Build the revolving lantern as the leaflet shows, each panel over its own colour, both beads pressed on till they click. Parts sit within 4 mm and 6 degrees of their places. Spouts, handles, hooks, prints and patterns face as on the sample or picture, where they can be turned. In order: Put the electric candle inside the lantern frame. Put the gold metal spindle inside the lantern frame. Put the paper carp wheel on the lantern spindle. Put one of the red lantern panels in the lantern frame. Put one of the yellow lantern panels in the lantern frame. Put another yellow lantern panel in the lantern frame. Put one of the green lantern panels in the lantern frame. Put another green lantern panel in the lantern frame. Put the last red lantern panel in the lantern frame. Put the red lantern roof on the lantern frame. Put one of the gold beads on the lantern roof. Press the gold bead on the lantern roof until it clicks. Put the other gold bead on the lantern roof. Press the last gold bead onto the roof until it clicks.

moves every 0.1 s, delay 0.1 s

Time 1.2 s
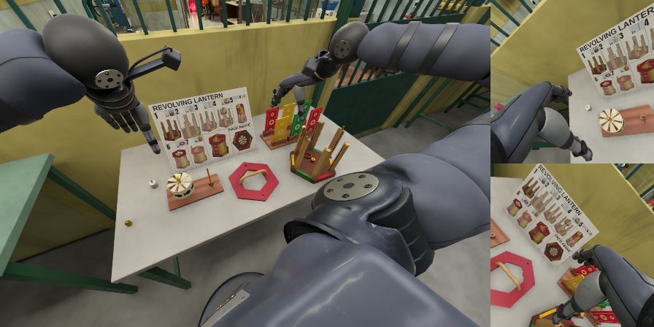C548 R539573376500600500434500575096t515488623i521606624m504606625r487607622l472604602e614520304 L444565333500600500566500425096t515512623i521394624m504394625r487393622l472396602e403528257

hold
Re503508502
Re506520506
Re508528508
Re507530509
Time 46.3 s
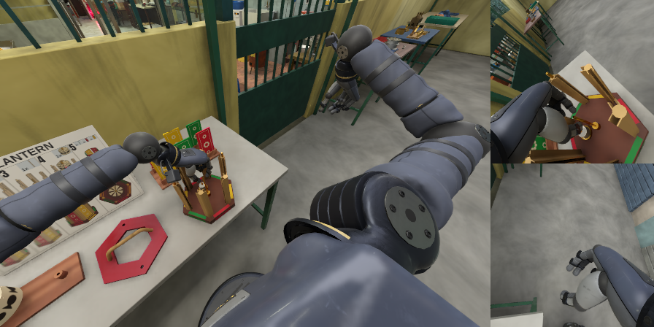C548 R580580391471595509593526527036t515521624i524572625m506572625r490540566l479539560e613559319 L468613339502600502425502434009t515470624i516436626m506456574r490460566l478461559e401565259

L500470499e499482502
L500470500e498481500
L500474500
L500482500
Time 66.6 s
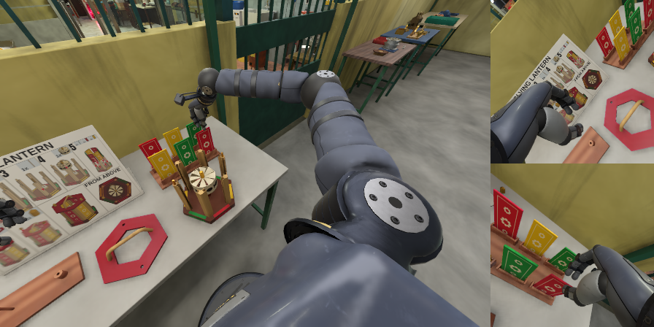C548 R459603396503600497431504572016t515531625i523562625m506562625r490540566l478539560e552549358 L389581283501600500537500407024t515473624i523434626m506434625r490460566l478461559e379546182

R500516500
R500512500
R500505500
hold
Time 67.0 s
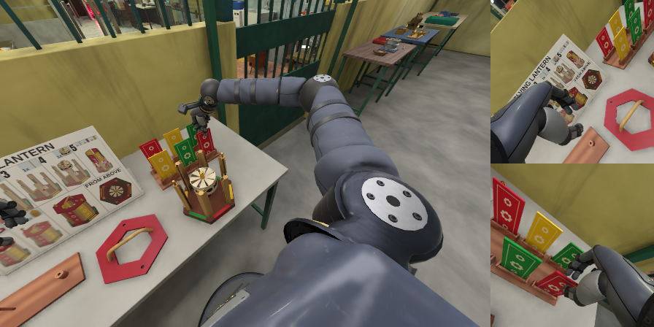C548 R459610396503600497431504572016t515531625i523562625m506562625r490540566l478539560e552551358 L389582283501600500537500407024t515473624i523434626m506434625r490460566l478461559e379546182

hold
Rt500505500i500497501m500497501
Rt500506500m500496501
Rt500506500i500495500m500495500
Rt500506500i500493500m500494500
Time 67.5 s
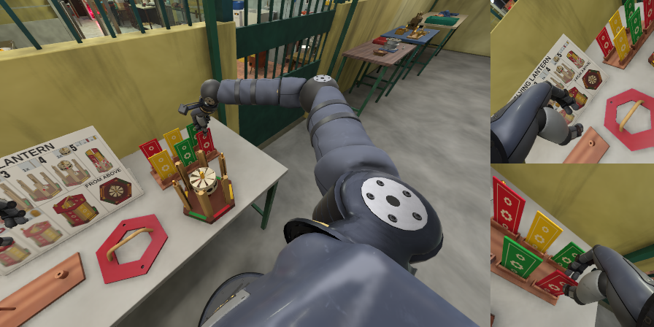C548 R459610396503600497431504572011t515534625i523560626m506560626r490540566l478539560e552552358 L389582283501600500537500407024t515473624i523434626m506434625r490460566l478461559e379546182

Rt500505500i500493500m500494500
Rt500505500i500494500m500495500
Rt500504499i500497499m500499499
Rt501509497i499496498m500498498r500501499l501500499
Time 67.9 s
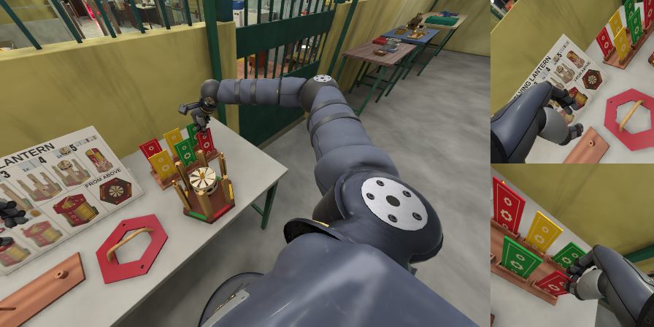C548 R459610396503600497431504572001t515538625i524554627m506554626r490540566l478539560e552552358 L389582283501600500537500407024t515473624i523434626m506434625r490460566l478461559e379546182

Rt501513495i499495497m500496497r500500497l501500497
Rt501512496
Ri498493498m500495498r500500497
Rr500500497l500500498
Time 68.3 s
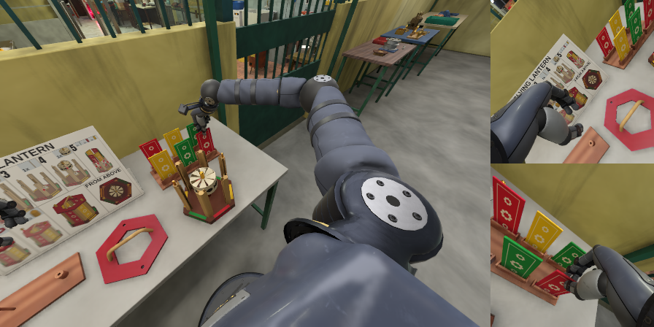C548 R459610396503600497431504572000t515540625i524554626m506555625r490540564l479539557e552552358 L389582283501600500537500407024t515473624i523434626m506434625r490460566l478461559e379546182

Rr500500497l500500498
hold
Rr500500497l501501498
R500499500
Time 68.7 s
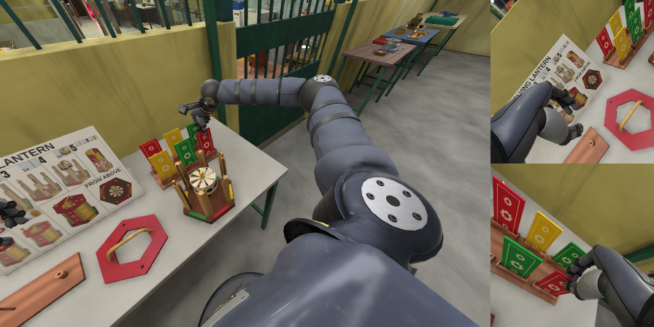C548 R459610396503600497431504572000t515540625i524554626m507554625r490540560l479540555e552552358 L389582283501600500537500407024t515473624i523434626m506434625r490460566l478461559e379546182

R500492500r500501497l500501498
R500483500
R500471500501500500500l500500498
R500461499
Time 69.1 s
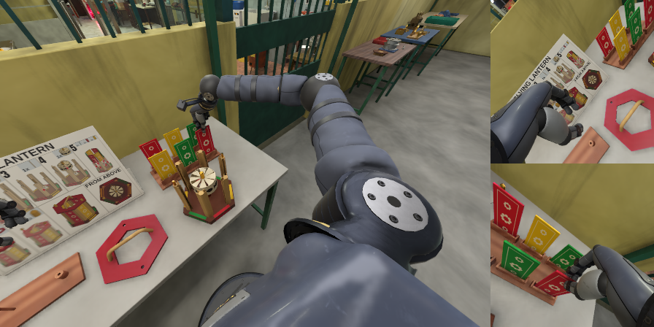C548 R459605396503600497431504572000t515540625i524554626m507554625r491541558l479541553e552551358 L389582283501600500537500407024t515473624i523434626m506434625r490460566l478461559e379546182

R500453499501500500500r499501499l500501498
R500449499502500499500
R499446499502501499500
R499447498502501499500r500502499
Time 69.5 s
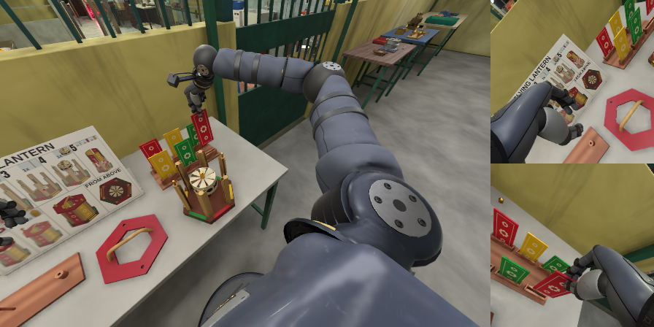C548 R459585396503600500431503572000t515540625i524554626m507555626r490541557l478542551e552544358 L389582283501600500537500407024t515473624i523434626m506434625r490460566l478461559e379546182

R499448492503501499500e494476496
R497452483503501499500e494475495
R495462470503501499500
R494475459503501499500
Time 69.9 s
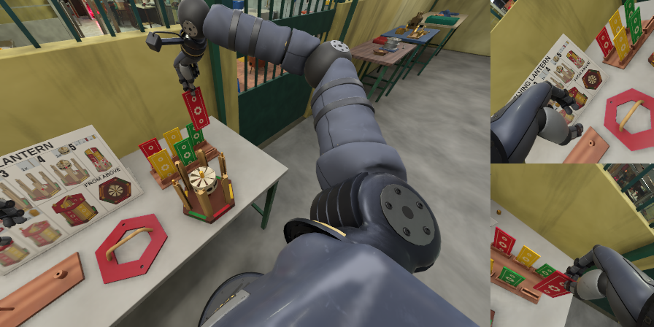C548 R458563391504600503432500574000t515540625i524554626m507555626r490543556l478542551e550534356 L389581283501600500537500407024t515473624i523434626m506434625r490460566l478461559e379546182

R493490452502501498500
R493500449502501498500
R492506448502501499500
R492507450502501499500e489491498
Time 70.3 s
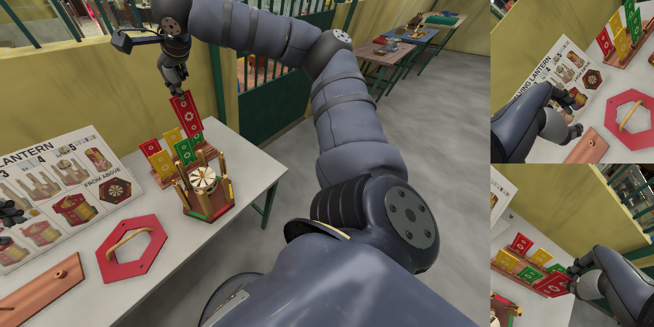C548 R455559370506600508433499575000t515540625i524554626m507555626r490543556l478542551e548529355 L389581283501600500537500407024t515473624i523434626m506434625r490460566l478461559e379546182

R494508456501501499500e487490497
R495508464501501499500
R496506476
R498504487
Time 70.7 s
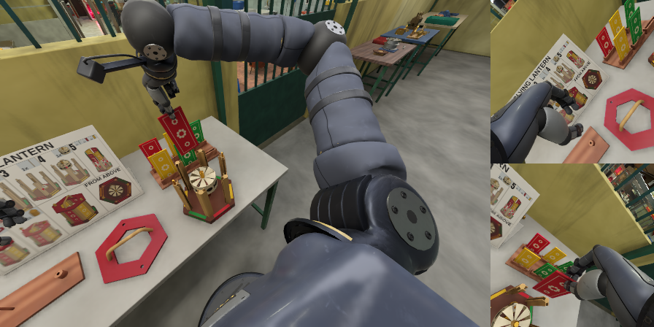C548 R453562353507599510435497576000t515540625i524554626m507555626r490543556l478542551e543526354 L389581283501600500537500407024t515473624i523434626m506434625r490460566l478461559e379546182

R499502494
hold
hold
R501500500
Rt502512496
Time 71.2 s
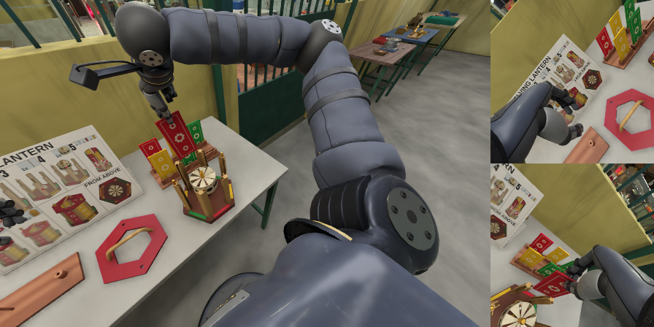C548 R453563350508599510435498576000t515540625i524554626m507555626r490543556l478542551e541525354 L389581283501600500537500407024t515473624i523434626m506434625r490460566l478461559e379546182

R500500500500501500500
R499500501500502500500
R498500501500503500500
hold
hold
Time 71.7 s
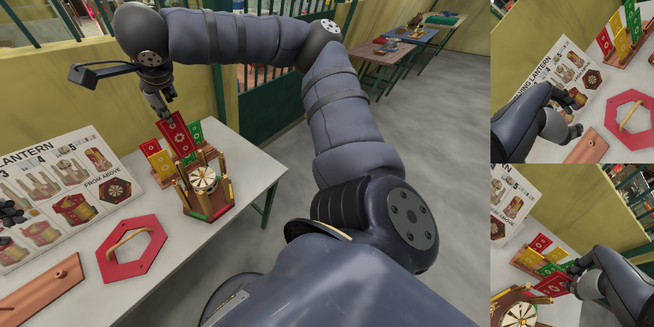C548 R452563350508599509437498577000t515540625i524554626m507555626r490543556l478542551e540525354 L389581283501600500537500407024t515473624i523434626m506434625r490460566l478461559e379546182

hold
R500500500
R499501500
hold
R500502500
R501504500
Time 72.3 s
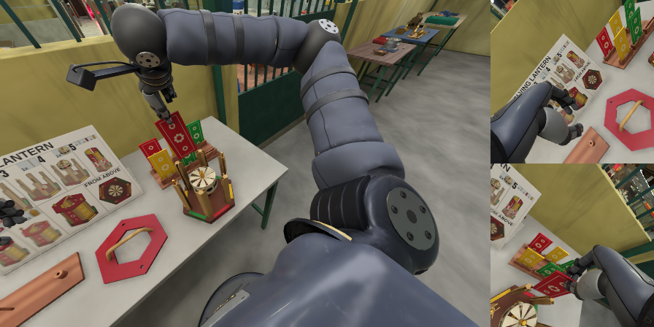C548 R452563351508599509437498578000t515540625i524554626m507555626r490543556l478542551e540525354 L389581283501600500537500407024t515473624i523434626m506434625r490460566l478461559e379546182

R501506500
R499507499
R498507498
R498507498
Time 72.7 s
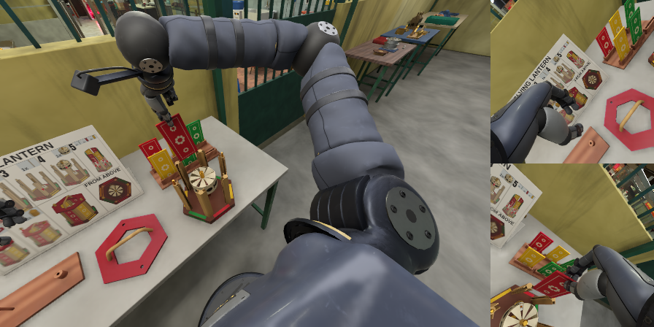C548 R452566350508599509437498578000t515540625i524554626m507555626r490543556l478542551e540526354 L389581283501600500537500407024t515473624i523434626m506434625r490460566l478461559e379546182

R499507499
R500505500
hold
hold
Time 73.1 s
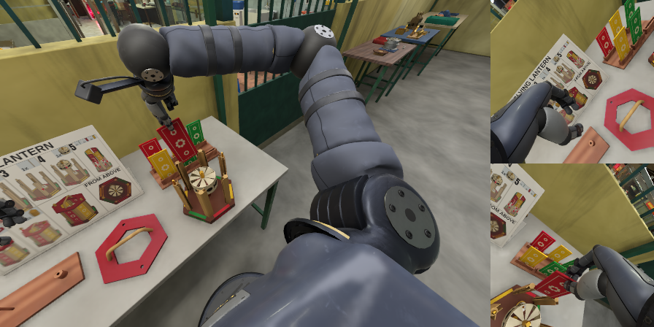C548 R451569350508599509437498578000t515540625i524554626m507555626r490543556l478542551e539528355 L389581283501600500537500407024t515473624i523434626m506434625r490460566l478461559e379546182

hold
R503505502499500502500
R507513504497500505500
R512524508495500508500
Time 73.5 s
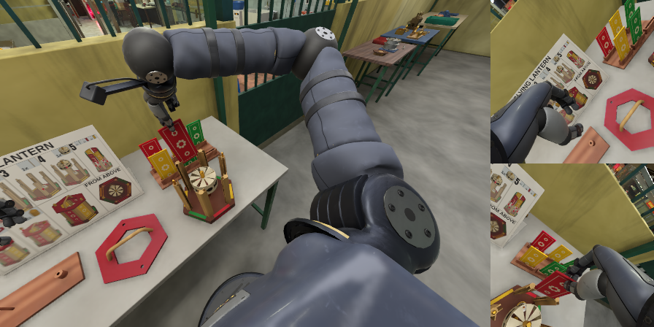C548 R452570351506599508437497578000t515540625i524554626m507555626r490543556l478542551e540528355 L389581283501600500537500407024t515473624i523434626m506434625r490460566l478461559e379546182

R514534509494500509500e532524505
R510542506496500506500e524522504
R504546502498500503500e509521503
R500545500e502521503
